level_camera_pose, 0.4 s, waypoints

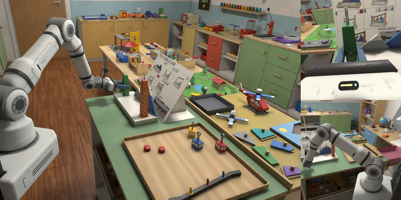R -130 573 1378, 88 24 40, 41 0 -91, 31. Base. Camera 668, 2 43 90, 100 -4 0
R467643594588524540541500409031 B500500500

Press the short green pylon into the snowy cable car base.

R468646594588524540541500409000
